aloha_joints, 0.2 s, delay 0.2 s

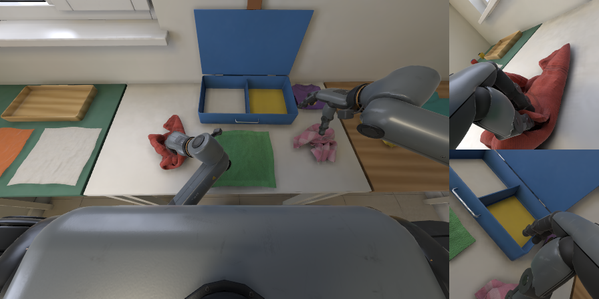R joints -42 93 30 144 63 -48 38, 437 -295 172, 0 0 -100, 96 27 0, 96, tips 17 -13 122, 29 106 123, 6 107 125, -18 107 121. L joints -10 7 -44 117 -56 -108 84, 395 176 39, 12 24 -96, -48 -84 -27, 1, tips 14 -36 124, 24 -52 125, 6 -55 126, -13 -47 121. Torso joints 616. Base. Head 0 63. Camera 113 -1 571, 45 0 -89, 0 -100 0
[-0.170, 0.125, -0.767, 2.037, -0.980, -1.893, 1.472, 0.01, 0.014, -0.036, 0.124, 0.024, -0.052, 0.125, 0.006, -0.055, 0.126, -0.013, -0.047, 0.121, -0.733, 1.614, 0.524, 2.506, 1.104, -0.836, 0.672, 1.00, 0.017, -0.013, 0.122, 0.029, 0.106, 0.123, 0.006, 0.107, 0.125, -0.018, 0.107, 0.121, 0.616, 0.000, 0.000, 0.000, -0.002, 1.099]

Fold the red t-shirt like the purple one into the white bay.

[-0.174, 0.119, -0.774, 2.033, -0.981, -1.896, 1.477, 0.00, 0.020, -0.063, 0.112, 0.022, -0.038, 0.118, 0.006, -0.046, 0.121, -0.012, -0.047, 0.120, -0.733, 1.615, 0.524, 2.505, 1.104, -0.835, 0.672, 1.00, 0.017, -0.013, 0.122, 0.029, 0.106, 0.123, 0.006, 0.107, 0.125, -0.018, 0.107, 0.121, 0.616, 0.000, 0.000, 0.000, -0.002, 1.099]
